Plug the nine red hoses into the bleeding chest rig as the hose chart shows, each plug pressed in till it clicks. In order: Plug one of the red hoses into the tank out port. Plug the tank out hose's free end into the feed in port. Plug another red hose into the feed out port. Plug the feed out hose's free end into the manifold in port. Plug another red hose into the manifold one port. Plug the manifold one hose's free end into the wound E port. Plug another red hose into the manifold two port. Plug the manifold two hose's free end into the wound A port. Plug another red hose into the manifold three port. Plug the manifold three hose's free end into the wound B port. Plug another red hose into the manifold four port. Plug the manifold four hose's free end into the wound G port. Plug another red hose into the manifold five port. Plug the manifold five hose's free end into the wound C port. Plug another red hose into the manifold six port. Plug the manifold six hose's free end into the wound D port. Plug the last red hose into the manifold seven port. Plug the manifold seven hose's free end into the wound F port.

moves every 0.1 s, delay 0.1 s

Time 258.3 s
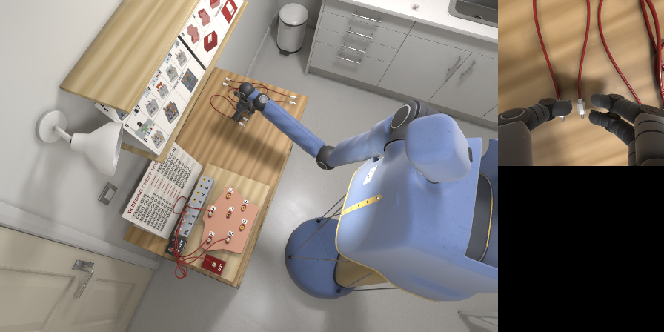C568 R487898488493600505577502564026t500475659i515524660m485524660e592862407

R500501500501498501500
R500503500501498501500
R499503499501498501500
R500503500
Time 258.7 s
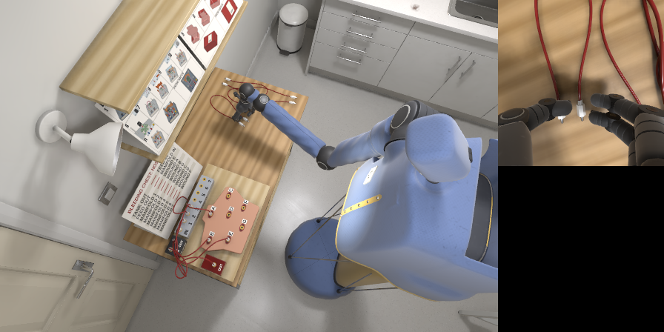C568 R487899489492600506575502566026t500475659i515524660m485524660e593862407

R500504499
R501504499
R501504499
R500503499
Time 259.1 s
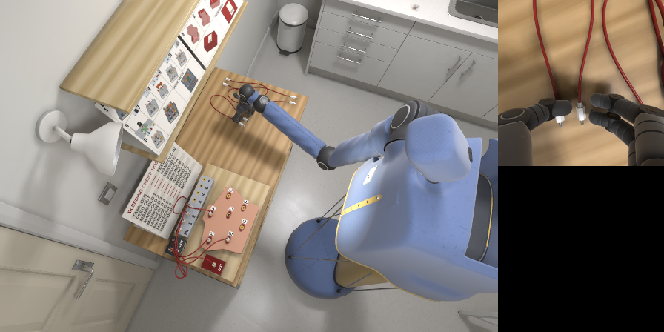C568 R487901489492599506575502566026t500475659i515524660m485524660e594863406

R500504499
R501504499
R501504499
R500503499
